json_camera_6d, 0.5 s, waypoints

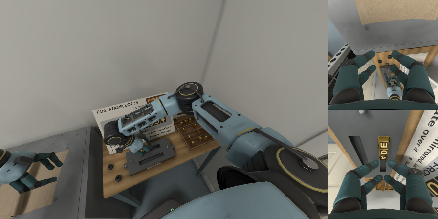R -91 193 570, 43 49 76, -41 -65 64, 17, tips 19 -16 130, 19 17 130, -19 9 128, -19 -9 128. L -407 228 392, 28 63 72, -22 -69 69, 33, tips 19 25 131, 19 -24 131, -19 -24 131, -19 24 131. Base. Head -28 45. Camera 1458, 0 -71 -71
{"right": {"position": [-0.091, 0.193, 0.570], "rotation": [-0.807, 0.586, 0.078, -0.409, -0.648, 0.643], "gripper": 0.017, "thumb": [0.019, -0.016, 0.130], "index": [0.019, 0.017, 0.130], "middle": [-0.019, 0.009, 0.128], "ring": [-0.019, -0.009, 0.128]}, "left": {"position": [-0.407, 0.228, 0.392], "rotation": [-0.934, 0.353, 0.059, -0.218, -0.691, 0.690], "gripper": 0.033, "thumb": [0.019, 0.025, 0.131], "index": [0.019, -0.024, 0.131], "middle": [-0.019, -0.024, 0.131], "ring": [-0.019, 0.024, 0.131]}, "base": [0.000, 0.000, 0.000], "head": [-0.497, 0.785]}

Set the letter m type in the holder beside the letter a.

{"right": {"position": [0.097, 0.144, 0.596], "rotation": [-0.647, 0.757, -0.094, -0.682, -0.518, 0.516], "gripper": 0.020, "thumb": [0.019, -0.018, 0.131], "index": [0.019, 0.018, 0.130], "middle": [-0.019, 0.018, 0.131], "ring": [-0.019, -0.018, 0.131]}, "left": {"position": [-0.406, 0.228, 0.392], "rotation": [-0.934, 0.353, 0.059, -0.218, -0.691, 0.689], "gripper": 0.033, "thumb": [0.019, 0.024, 0.131], "index": [0.019, -0.024, 0.131], "middle": [-0.019, -0.024, 0.131], "ring": [-0.019, 0.024, 0.131]}, "base": [0.000, 0.000, 0.000], "head": [-0.497, 0.785]}
